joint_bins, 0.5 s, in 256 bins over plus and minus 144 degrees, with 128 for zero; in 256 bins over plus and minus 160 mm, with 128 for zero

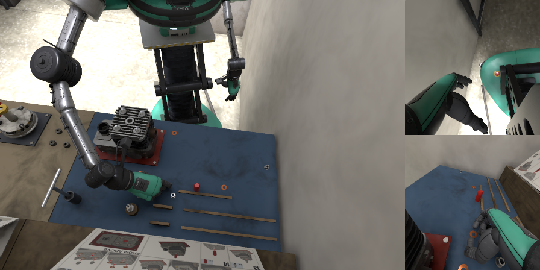R joints 57 39 -65 61 108 -61 -45, 531 -169 777, -31 22 -93, 57 82 0, 12, tips 17 28 106, 18 66 107, 6 43 74, -10 40 67, -21 39 59. L joints -49 5 0 124 1 -75 34, 73 212 636, -60 -27 -76, -63 -43 65, 96, tips 15 12 123, 21 -106 124, 4 -106 125, -13 -107 122, -28 -104 102. Torso joints 269. Base. Camera 779 -118 1522, -46 16 -87, 23 97 6

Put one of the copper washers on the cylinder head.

128 127 128 127 128 128 127 13 128 132 128 128 125 128 128 128 128 128 128 128 128 128 128 128 128 128 128 128 128 128 255 128 128 128 128 128 128 128 128 128 128 128 128 128 128 128 128 128 128 128
